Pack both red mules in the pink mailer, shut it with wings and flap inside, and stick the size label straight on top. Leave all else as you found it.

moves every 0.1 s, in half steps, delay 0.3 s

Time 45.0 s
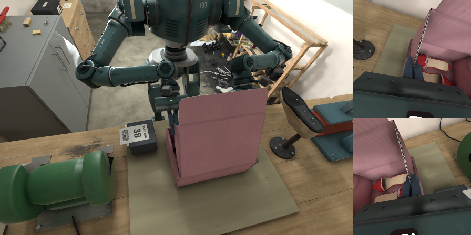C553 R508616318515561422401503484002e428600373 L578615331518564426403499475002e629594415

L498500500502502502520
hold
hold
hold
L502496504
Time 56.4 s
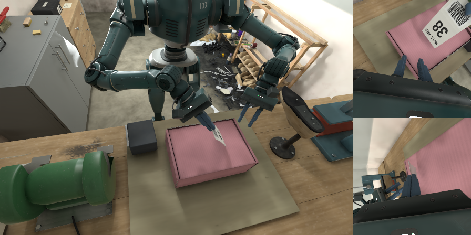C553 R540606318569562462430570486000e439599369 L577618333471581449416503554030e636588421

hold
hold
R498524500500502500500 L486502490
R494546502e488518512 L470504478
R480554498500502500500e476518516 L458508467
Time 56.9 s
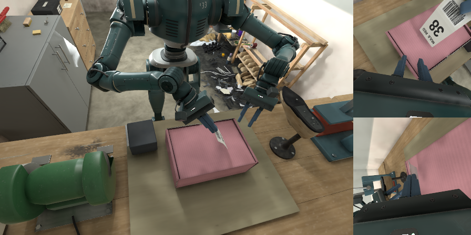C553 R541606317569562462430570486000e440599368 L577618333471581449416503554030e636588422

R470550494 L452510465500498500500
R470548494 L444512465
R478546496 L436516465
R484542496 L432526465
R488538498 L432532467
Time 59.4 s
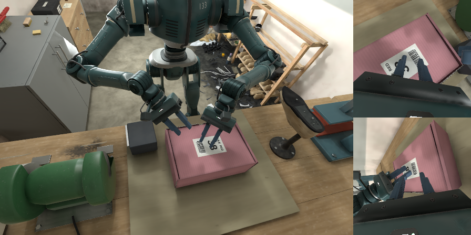C553 R515614322568562460429570487039e416600381 L539629315471581449415504553030e608593396

L500510500
hold
hold
hold
hold
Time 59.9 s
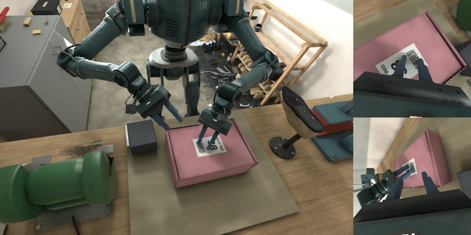C553 R507608323568562461430570487051e410596384 L538631315472581448415504553030e607595396

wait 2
R500500496
hold
R500502498
hold
L504496504502500500507
L508470510
L522442520500500502514
L538432536
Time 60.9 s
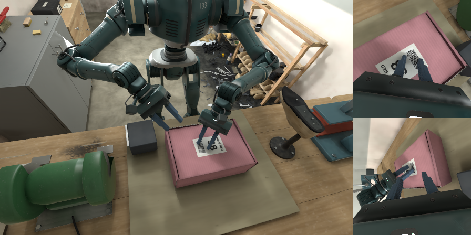C553 R507609323568562461430570487051e410596384 L538631315472581448415504553030e607595396

L561436557500500500507
L583442573
L593448581502502500507
L589456577
L563472555
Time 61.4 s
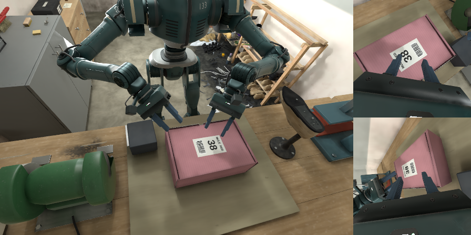C553 R507609323569562461430570487051e410596384 L548617325471580448415504553052e617590401

L530488524
L506498506
hold
hold
hold
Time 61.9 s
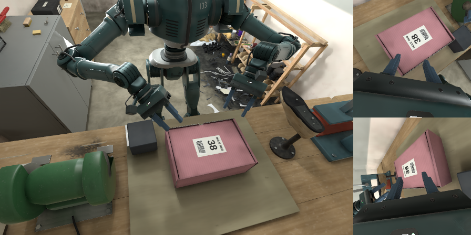C553 R507609323568562461430570487051e410596384 L564608339470581449415503553060e633585417

hold
hold
hold
hold
hold
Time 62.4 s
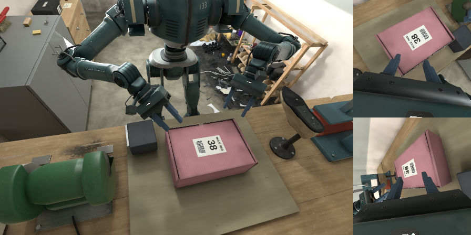C553 R507609323568562461430570487051e410596384 L564609339471581449415503553060e633585416

hold
hold
hold
hold
hold
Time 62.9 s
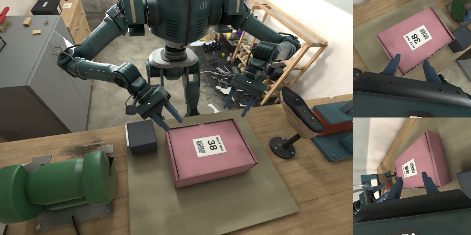C553 R507609323568562461430570487051e410596384 L564609339471581449415503553060e633585416

done
